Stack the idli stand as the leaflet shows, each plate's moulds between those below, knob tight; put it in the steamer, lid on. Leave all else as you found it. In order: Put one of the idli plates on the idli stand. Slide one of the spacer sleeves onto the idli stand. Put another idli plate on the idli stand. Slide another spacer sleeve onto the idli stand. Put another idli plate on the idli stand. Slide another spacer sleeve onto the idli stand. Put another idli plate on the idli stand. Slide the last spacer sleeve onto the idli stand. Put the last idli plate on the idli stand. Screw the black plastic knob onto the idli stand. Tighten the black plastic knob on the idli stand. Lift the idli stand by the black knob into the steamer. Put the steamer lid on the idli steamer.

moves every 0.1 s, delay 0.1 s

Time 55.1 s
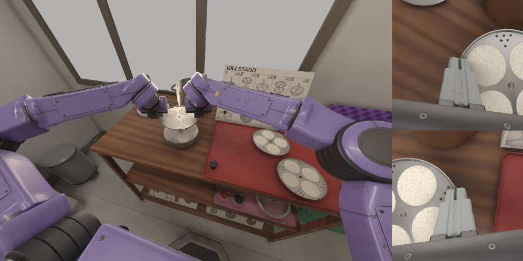C545 R498594367497582558600500505001e566549283 L458593366498581559600499504002e386554293 E517545

L500505499
hold
hold
hold
R502511501 L500511500
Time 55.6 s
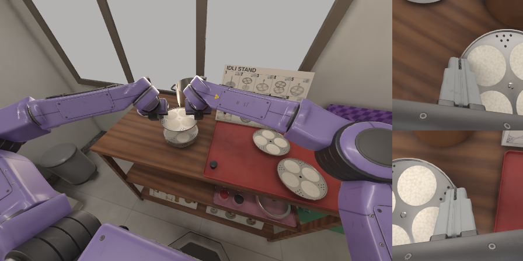C545 R498596367497582558600500505001e566550284 L458595366498581559600499504002e386555293 E517545

R502522501 L500523500
R502532501 L500533500
R502534501 L500534499
R502528501 L500528499
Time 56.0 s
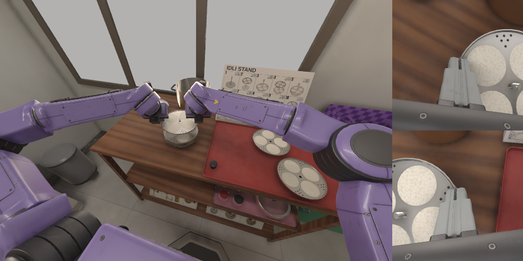C545 R498601367497582558600500505001e567552285 L458601366498581559600499504002e385556294 E517545

R502519501501501499512 L500520499500500501512
R502510501 L500511499
hold
L501502500500500500500
